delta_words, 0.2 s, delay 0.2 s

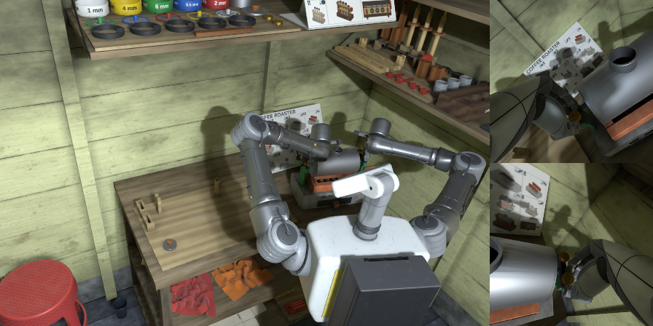R 616 973 1482, 1 100 -1, 32 0 95, 22, tips 16 32 134, 26 71 135, 6 68 135, -11 46 60. L 341 973 1415, 1 100 0, 21 0 -98, 23, tips 15 -31 134, 26 -70 136, 7 -69 136, -11 -47 60. Base. Camera 1202, 4 58 82, 100 -7 0

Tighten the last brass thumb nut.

R up 1 away 1 ccw 47 tipleft 1 open 5t500497500i500501500m500502499r500500500 L right 1 away 1 ccw 48 open 6t500503500i500496500m500497500r500501500 B500500500
